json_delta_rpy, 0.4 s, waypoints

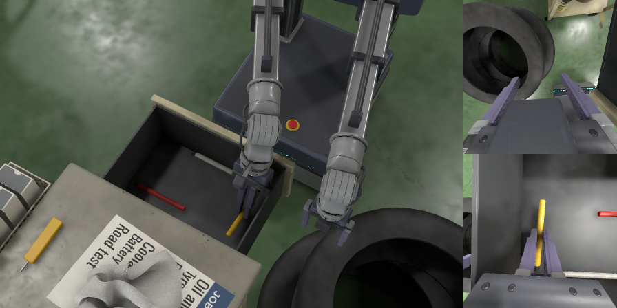R 798 164 837, 39 4 -92, -5 -100 -6, 10. L 747 345 818, 0 0 -100, 0 -100 0, 80. Camera 1315 418 2174, -42 -23 -88, -49 87 0

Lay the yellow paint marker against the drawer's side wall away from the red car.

{"right": {"position": {"x": 0.3, "y": 3.6, "z": -0.5}, "rotation": {"roll": 0.1, "pitch": 0.1, "yaw": 3.3}, "grip": 0.00}, "left": {"position": {"x": 0.1, "y": -0.3, "z": 0.1}}}
